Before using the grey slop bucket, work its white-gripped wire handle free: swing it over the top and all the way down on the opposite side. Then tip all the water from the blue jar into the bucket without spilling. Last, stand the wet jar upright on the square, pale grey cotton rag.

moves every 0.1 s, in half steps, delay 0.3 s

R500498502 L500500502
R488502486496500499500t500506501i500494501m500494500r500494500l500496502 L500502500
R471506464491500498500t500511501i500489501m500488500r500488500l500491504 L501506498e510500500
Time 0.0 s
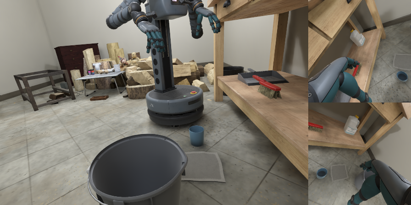C519 R501500452500600500560500420096t515488623i521606624m504606625r487607622l472604602e442453521 L572486492500600500440500580096t515512623i521394624m504394625r487393622l472396602e577482557

R453510444487502497500t500511501i500488501m500488500r500488500 L501510498e515500502
R441512426483502496500t500512500i500488500m500488500r500488500 L503514495
R431512412478502495500t500504501i500499500m500499500r500494500l501495502 L502516493498500500500
R425508405474504494500t500515501i500494501m500497500r500495500l501494503 L504516493e514500507
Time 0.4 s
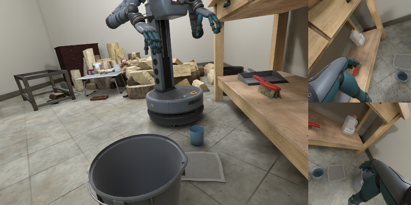C519 R495501445501600495560495420083t515498624i521595626m504596625r488596622l472597606e442452521 L573487491500600500440500580096t515512623i521394624m504394625r487393622l472396602e579481558

R423504404472504495500t500503500i500497500m500496500 L505516495e518500506
R423502404470504495500t500508500i500495500m500496500r500498500 L505518495498502499500
R425494403468504494500t501516498i500491499m500494499e527534458 L502518493
R425488403468504494500t500497500i500502500m500499500 L502516493
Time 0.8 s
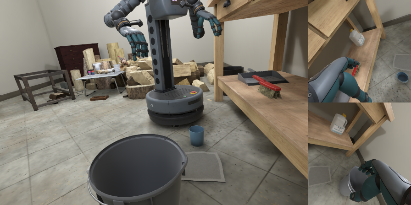C519 R481503426505598480558480421068t515508625i521590626m504592625r488589622l473592608e441451516 L573490490500600500440500580096t515512623i521394624m504394625r487393622l472396602e580482559

R427480405463504493500t500493499i500502499 L502516493498500500500
R428470408459504492500i500504500 L504516493
R440462424459504492500i500501500 L504514493498502499500
R455458441464504494500 L503508495496502499500
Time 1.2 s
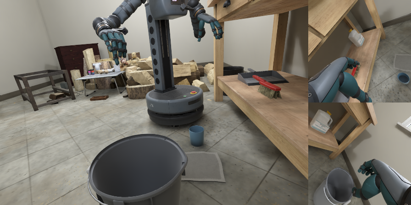C519 R463500400510588454553456428060t515511625i521586626m504587625r488588622l473590609e450459503 L574494487501600499440502580096t515512623i521394624m504394625r487393622l472396602e582482561

R467460459470504495500 L502500500496502499500
R479464472476504496500 L502494501
R488476486485502498500 L500494502
hold
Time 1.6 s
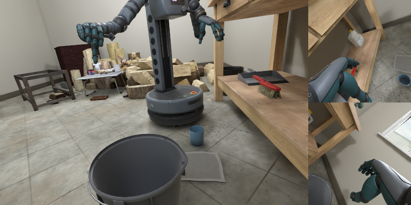C519 R452491385514571432548434441066t515506624i521587626m504588625r488588622l473590609e459461489 L575496486501600496441504581096t515512623i521394624m504394625r487393622l472396602e583482562

hold
R500498502 L500498502
hold
hold
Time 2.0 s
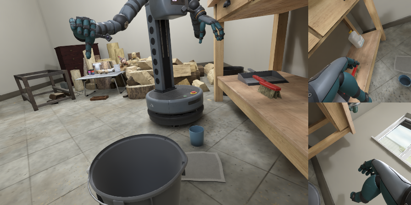C519 R450488383514567427546430445066t515506624i521587626m504588625r488588622l473590609e460460486 L575496486501600496442504581096t515512623i521394624m504394625r487393622l472396602e583482562

L501498504
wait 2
R501498504498500500500
R501500504 L500502502
R500506502e498508499 L500508502e501510498
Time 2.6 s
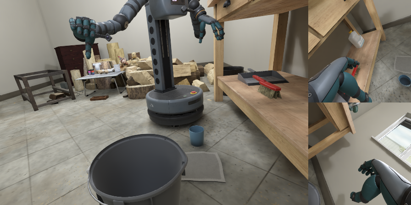C519 R450488383514567427546430445066t515506624i521587626m504588625r488588622l473590609e460460486 L575495486501600496442504581096t515512623i521394624m504394625r487393622l472396602e583482562

R500514502e498516499 L500516502e501520498
R500524502e500526498 L500524502e500526498
R500530502e500532498 L500532502e500534498
R500538502e501540498 L500540502e500540498
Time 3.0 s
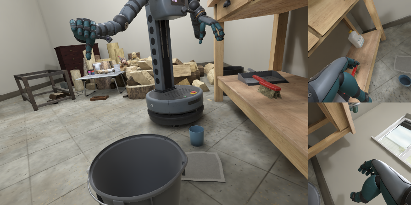C519 R450490383514566426546430446066t515506624i521587626m504588625r488588622l473590609e460462486 L575498486501600496442504581096t515512623i521394624m504394625r487393622l472396602e583484562

R500544502e503542495 L498546500e498542500
R500552502e504540493 L498552500e499542506
R500546502e503540495 L500548502e499542504
R500540502e501542498 L500544502e500542500
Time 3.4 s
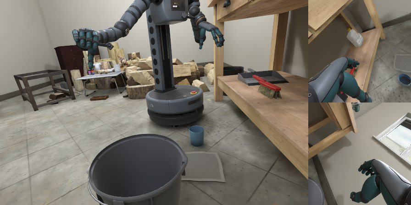C519 R450499383514566426546430446066t515506624i521587626m504588625r488588622l473590609e460470486 L575506486501600496442504581096t515512623i521394624m504394625r487393622l472396602e583492562

R501538504e500542500 L500540502e500542498
R501540504e500542500 L500540502e500542498
R500540502e501540498 L500540502e500542498
R502540501e501540498 L500542500e500542500
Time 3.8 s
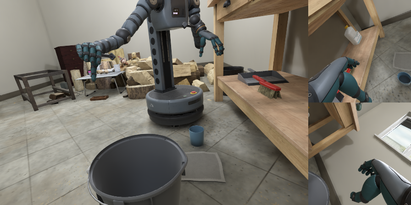C519 R450508383514566426546430446066t515506624i521587626m504588625r488588622l473590609e460477485 L575516486501600496442504581096t515512623i521394624m504394625r487393622l472396602e583499563

R502538501e501540498 L500540500e500540498
R500536502e500540500 L500536502e500540498
R500538502e500540498 L500538502e500540498
R500536502e500540498 L500540502e500540498
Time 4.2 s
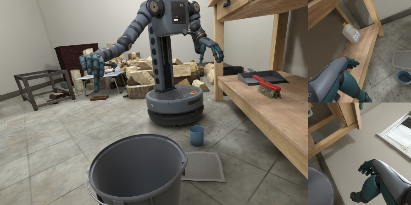C519 R451518383514566426546430446066t515506624i521587626m504588625r488588622l473590609e460486485 L575525486501600496442504581096t515512623i521394624m504394625r487393622l472396602e583509563

R500538502e501540498 L500542502e500540500
R500538502e501540498 L500540502e500540500
R500540502e501540498 L500540500e498540500
R500538502e500540498 L500538500e500540498
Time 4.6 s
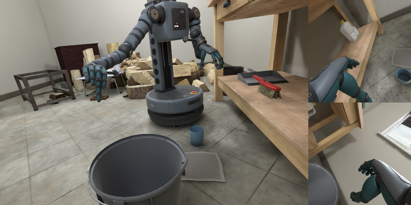C519 R450528383514566426547430446066t515506624i521587626m504588625r488588622l473590609e460498485 L575535486501600496442504581096t515512623i521394624m504394625r487393622l472396602e583520563

R500538502e500540498 L500540500e500540498
R500538502e500540498 L500540502e500540500
R500538502e500540498 L500540502e500540500
R500536502e500540500 L500538502e500540498
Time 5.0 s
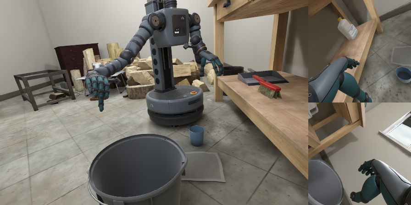C519 R450536383514566426546430446066t515506624i521587626m504588625r488588622l473590609e460504485 L575543486501600496442504581096t515512623i521394624m504394625r487393622l472396602e583527563

R500538502e501540498 L500540500e500540500
R500536502e501540498 L500538500e500540498
R500538502e500540500 L500538502e500540498
R500538502e500540500 L500538502e500540498
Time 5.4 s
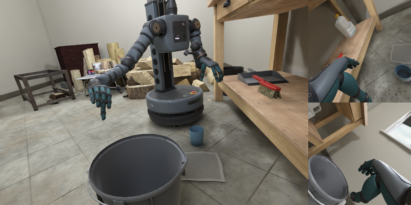C519 R450545383514566426547430446066t515506624i521587626m504588625r488588622l473590609e460513485 L575552486501600496442504581096t515512623i521394624m504394625r487393622l472396602e583536563

R500538502e500540498 L500540500e500540500
R500534500e500540500 L500538500e500540498
R500528500e497542503 L500530500e499540494
R500520502e497534505 L500520502e498532492
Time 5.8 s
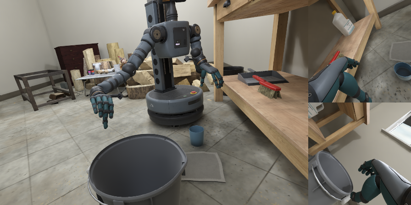C519 R450555383514566426546430446066t515506624i521587626m504588625r488588622l473590609e460525485 L575562486501600496442504581096t515512623i521394624m504394625r487393622l472396602e583547563

R500512502e499520502 L500512502e499518496
L500506500
hold
hold
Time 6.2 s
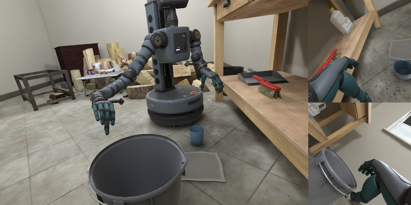C519 R450560383514566426547430446066t515506624i521587626m504588625r488588622l473590609e460531486 L575567486501600496442504581096t515512623i521394624m504394625r487393622l472396602e583553562

hold
R508518500
R518538498
R532550494
R541550492
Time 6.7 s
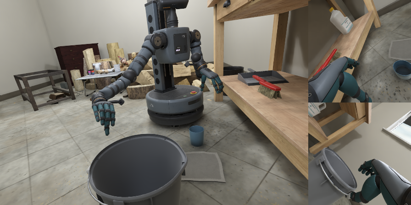C519 R450560383514566426547430446066t515506624i521587626m504588625r488588622l473590609e460532485 L575567486501600496442504581096t515512623i521394624m504394625r487393622l472396602e583554562

R545540491
R546526493
R538512495
R526504496
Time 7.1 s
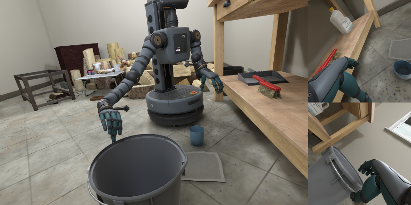C519 R458571381514566426546430446066t515506624i521587626m504588625r488588622l473590609e467534481 L575567486501600496442504581096t515512623i521394624m504394625r487393622l472396602e583554562

R514498499
hold
hold
hold
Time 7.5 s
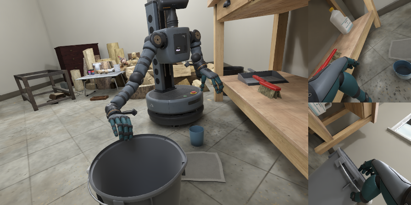C519 R465574380514566426546430446066t515506624i521587626m504588625r488588622l473590609e470536482 L575567486501600496442504581096t515512623i521394624m504394625r487393622l472396602e583554562

R500498502
hold
R501498504
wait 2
R500498500502500500500
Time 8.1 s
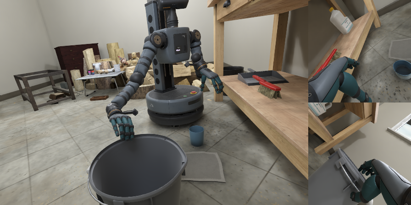C519 R465574380514566426547430446066t515506624i521587626m504588625r488588622l473590609e470537482 L575567486501600496442504581096t515512623i521394624m504394625r487393622l472396602e583554562

hold
R499490502
R497482503
R497470503
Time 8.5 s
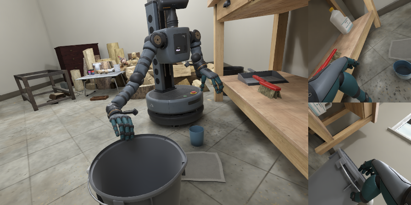C519 R465574380514567427546430445066t515506624i521587626m504588625r488588622l473590609e470537482 L575567486501600496442504581096t515512623i521394624m504394625r487393622l472396602e583554562

R498454500
R504444499498498507500
R507446494498492517500t499502501
R511450487500486525500
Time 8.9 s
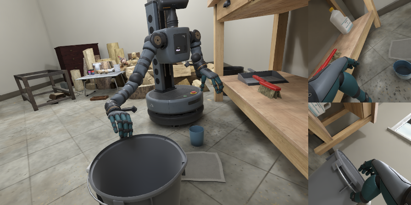C519 R464568380514567427546430445067t515505624i521587626m504588625r488588622l473590609e467537486 L575567486501600496442504581096t515512623i521394624m504394625r487393622l472396602e583554562

R517454475499482529500
R524460471501482531500t499503500
R526462471501484531500t499503500e487456464
R527464475503482528500t499503500e489454466
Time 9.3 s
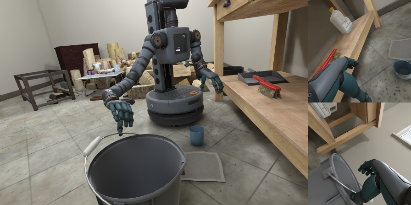C519 R467558377510569428563440451068t515505625i521587626m504588625r488588622l473590609e462533484 L575567486501600496442504581096t515512623i521394624m504394625r487393622l472396602e583554562

R528468481505482528500
R529472485505482528500t500501500
R525476486505482530500t501499500
R521482487507484527500
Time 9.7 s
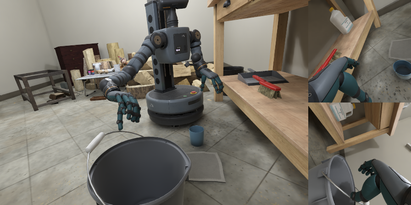C519 R472551372504572430578454458065t514507625i521587626m504588625r488588622l473590609e460526478 L575567486501600496442504581096t515512623i521394624m504394625r487393622l472396602e583554562

R518486489508486523500
R515492492507488519500
R512496497504492516500
R509498502502494510500
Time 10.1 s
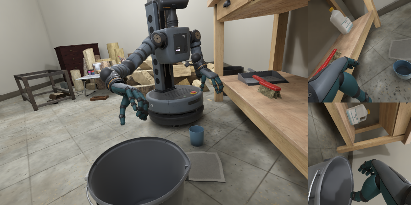C519 R477547368497575434591475467065t515507625i521587626m504588625r488588622l473590609e461517471 L575567486501600496442504581096t515512623i521394624m504394625r487393622l472396602e583554562

hold
R500498502500500502500
R500498502
hold
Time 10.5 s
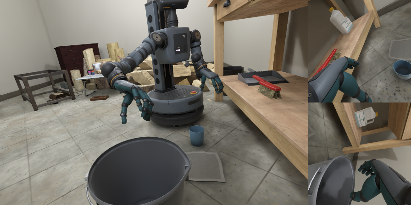C519 R479547367493577436595485472066t515507625i521587626m504588625r488588622l473590609e464513467 L575567486501600496442504581096t515512623i521394624m504394625r487393622l472396602e583554562

hold
hold
R495492495496508491500 L504492493500506500500
R486486487494516483500 L510484483500510500500
R477480481492522475500 L514478474500512500500
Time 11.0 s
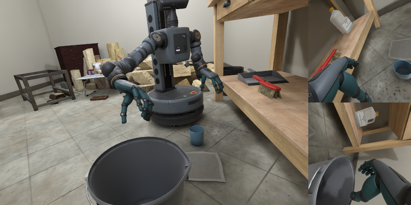C519 R479547367492577436595486471066t515507625i521587626m504588625r488588622l473590609e464513467 L575567486501600496442504581096t515512623i521394624m504394625r487393622l472396602e583554562

R471474476489526470500 L515474468502516500500
R463472476486530468500 L516470465502518500500
R457470477486532466500 L516468465500518498500
R452470481486532466500 L514468466500518498500e534476461
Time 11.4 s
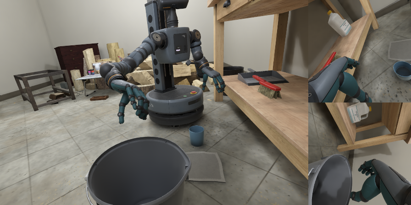C519 R475543364495574433587470461066t515507625i521587626m504588625r488588622l473590609e464514467 L577564482501600497448503585096t515512623i521394624m504394625r487393622l472396602e586552556

R448470482486532466500 L514468464502520500500e545470458
R443470485485532465500 L514470466502520500500e546466460
R438472490485532465500 L512468466500518500500e545464464
R435476495484532467500 L510468467500518500500e543460467
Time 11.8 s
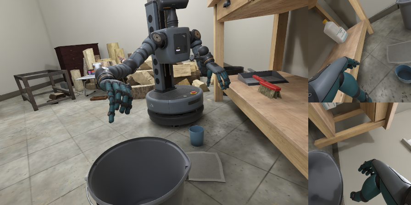C519 R467538359497569428568448448066t515507625i521587626m504588625r488588622l473590609e465516468 L580558475502600497459503591096t515512623i521394624m504394625r487393622l472396602e590549549

R432478498486532466500 L509468469500518498500e539458468
R428480501486532466500 L507468469500518498500e536458471
R427480505486532466500 L507468471502518500500e532456472
R434486510487528470500 L508470473502518500500e529458474
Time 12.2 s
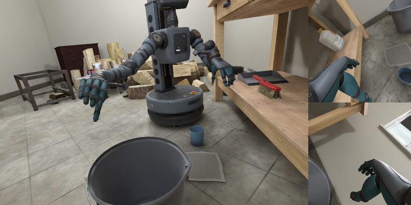C519 R451532356496560420534426442066t515507625i521587626m504588625r488588622l473590609e466518468 L583550466502600499475502597096t515512623i521394624m504394625r487393622l472396602e602538540

R441490512489524474500 L505474478500514500500e526460479
R451492512491520480500 L504480483500512500500e521468485
R462492511492516485500 L503484487500508500500e514476488
R481496507496510491500 L502490493500504500500e507486494
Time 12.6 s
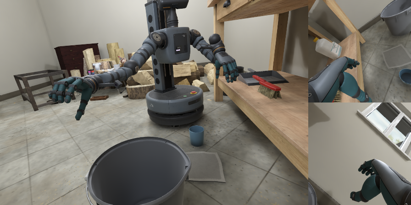C519 R436528356492554416501416446066t515507625i521587626m504588625r488588622l473590609e466518468 L584544460503600500488500599096t515512623i521394624m504394625r487393622l472396602e609529534

hold
R501498504
hold
hold
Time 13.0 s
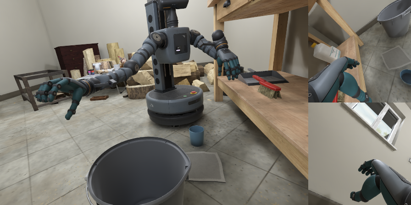C519 R429527357489551415487414450066t515507625i521587626m504588625r488588622l473590609e467517467 L585541457503600500493500600096t515512623i521394624m504394625r487393622l472396602e611525533

hold
hold
R503496503
R503494503
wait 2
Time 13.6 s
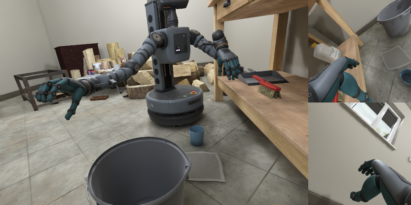C519 R429528358489551415487414450066t515507625i521587626m504588625r488588622l473590609e467518468 L585541457503600500493500600096t515512623i521394624m504394625r487393622l472396602e611525533

hold
R501500504 L500502502
R501510504e500512500 L500512502e500512500
R501522504e498526500 L500524502e500526498
R500534502e500534498 L500536500e500538498
